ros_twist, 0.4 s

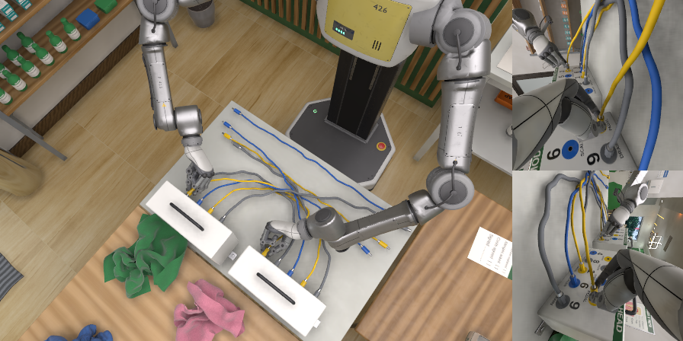R 712 -227 109, 81 -5 -58, 5 100 -1, 1, tips 17 38 133, 18 62 134, 7 48 68, -11 47 60. L 734 73 44, 82 -7 -57, 9 100 0, 1, tips 17 -38 133, 17 -62 134, 7 -49 68, -11 -47 60. Base. Camera 852 227 1252, -25 -26 -93, -56 83 -8

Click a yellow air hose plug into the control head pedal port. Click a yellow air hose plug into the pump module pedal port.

right_twist: {linear: {x: 0.006, y: -0.002, z: 0.003}, angular: {x: 0.00, y: 0.00, z: 0.00}}
right_gripper: {position: 0.000}
right_thumb: {thumb_x: 0.000, thumb_y: 0.000, thumb_z: 0.000}
right_index: {index_x: 0.000, index_y: 0.000, index_z: 0.000}
right_middle: {middle_x: 0.000, middle_y: 0.000, middle_z: 0.000}
right_ring: {ring_x: 0.000, ring_y: 0.000, ring_z: 0.000}
left_twist: {linear: {x: 0.000, y: 0.000, z: 0.000}, angular: {x: 0.00, y: 0.00, z: 0.00}}
left_gripper: {position: 0.000}
left_thumb: {thumb_x: 0.000, thumb_y: -0.002, thumb_z: 0.000}
left_index: {index_x: 0.000, index_y: 0.000, index_z: 0.000}
left_middle: {middle_x: 0.000, middle_y: 0.000, middle_z: 0.000}
left_ring: {ring_x: 0.000, ring_y: 0.000, ring_z: 0.000}
cmd_vel: {linear: {x: 0.000, y: 0.000}, angular: {z: 0.000}}
